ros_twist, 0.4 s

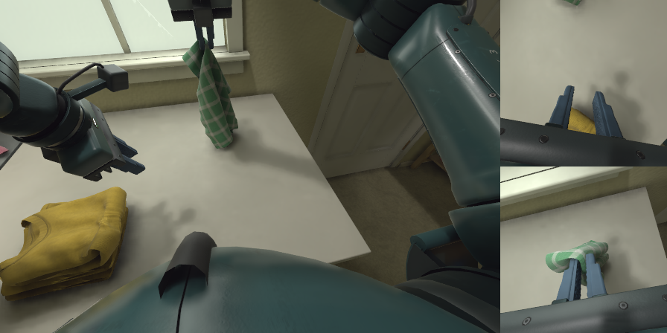R 627 -42 1083, 50 -1 -87, -1 -100 1, 9. L 391 133 969, 37 -18 -91, -89 -36 -29, 28. Base. Head -14 48. Camera 106 -19 1224, 64 -16 -75, -24 -97 0

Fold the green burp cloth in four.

right_twist: {linear: {x: -0.087, y: 0.008, z: -0.128}, angular: {x: 0.01, y: 0.18, z: 0.00}}
right_gripper: {position: 0.006}
left_twist: {linear: {x: 0.000, y: 0.000, z: 0.000}, angular: {x: 0.00, y: 0.00, z: 0.00}}
left_gripper: {position: 0.028}
cmd_vel: {linear: {x: 0.000, y: 0.000}, angular: {z: 0.000}}
head: {pan: 0.00, tilt: 0.00}
